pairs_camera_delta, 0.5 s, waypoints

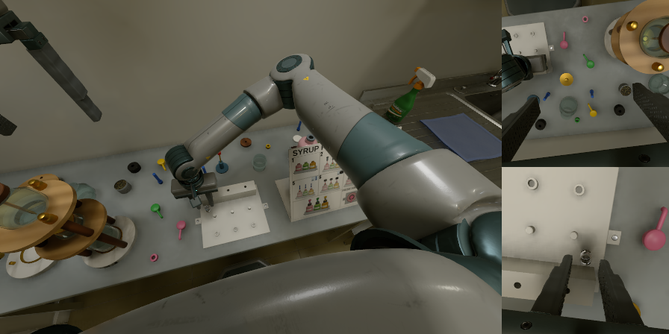R -170 137 657, 0 57 82, -98 17 -12, 36. L -353 -84 311, 0 57 82, -97 21 -15, 128. Base. Head -15 55. Camera 1489, 0 -57 -82

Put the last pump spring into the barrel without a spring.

R: position x=-1 y=+21 z=+30 rotation rx=+0.0 ry=+0.0 rz=-0.2 | L: position x=+0 y=+0 z=+0 | base forward=+0 left=+0 turn_left=+0.0 | head pan=-0.1 tilt=+0.0
